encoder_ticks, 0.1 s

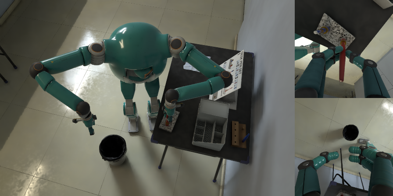R joints 113 92 -96 123 95 -72 -134, 425 -303 846, 0 0 -100, -99 -13 0, 21, tips 0 -20 129, 12 19 130, -12 18 130. L joints 96 66 -64 125 -89 89 85, 410 145 863, -1 -4 -100, 100 8 -1, 5, tips 0 11 145, 12 -10 147, -12 -11 146. Torso joints 395. Base. Camera 1070 -5 2178, -52 3 -85, 9 100 -2
3339,3095,951,3447,3131,1232,527,21,0,-20,129,12,19,130,-12,18,130,3141,2805,1324,3470,1034,3064,3014,5,0,11,145,12,-10,147,-12,-11,146,395,0,0,2048

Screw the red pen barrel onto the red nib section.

3336,3093,949,3445,3130,1235,527,21,0,-20,129,12,19,130,-12,18,130,3145,2794,1316,3456,1042,3068,2677,0,0,5,142,12,-5,145,-12,-6,144,397,0,0,2048
